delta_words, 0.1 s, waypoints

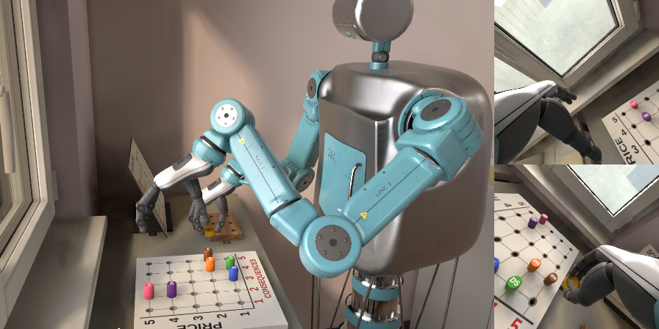R -79 542 1141, 0 100 0, -98 0 -19, 26, tips 15 26 124, 23 67 125, 6 67 125. L -122 380 829, 0 100 0, 96 0 28, 96, tips 15 12 123, 21 -106 124, 4 -106 125. Base. Camera 639, 1 30 95, 100 -4 0

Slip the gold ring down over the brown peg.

R down 13 near 29 tipaway 0 close 15t501510498i499495499m500494498 L away 1 tipaway 0 B500500500
